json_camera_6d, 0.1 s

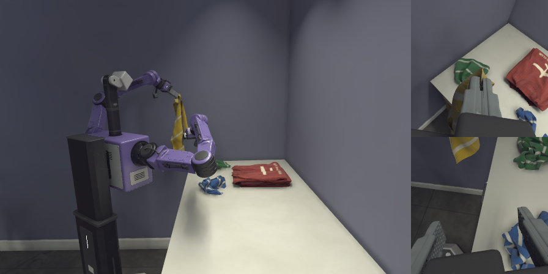R -78 25 1548, -21 49 85, 95 -10 30, 90. L -194 -276 1786, 69 43 58, 57 16 -80, 2. Base. Camera 1456, -3 -98 -21
{"right": {"position": [-0.078, 0.025, 1.548], "rotation": [-0.227, -0.868, 0.441, 0.950, -0.098, 0.297], "gripper": 0.090}, "left": {"position": [-0.194, -0.276, 1.786], "rotation": [0.439, -0.887, 0.141, 0.574, 0.156, -0.804], "gripper": 0.002}, "base": [0.000, 0.000, 0.000]}

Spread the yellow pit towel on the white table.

{"right": {"position": [-0.075, 0.026, 1.552], "rotation": [-0.226, -0.867, 0.443, 0.950, -0.095, 0.298], "gripper": 0.090}, "left": {"position": [-0.191, -0.275, 1.790], "rotation": [0.441, -0.886, 0.145, 0.575, 0.155, -0.803], "gripper": 0.000}, "base": [-0.018, 0.000, -0.002]}
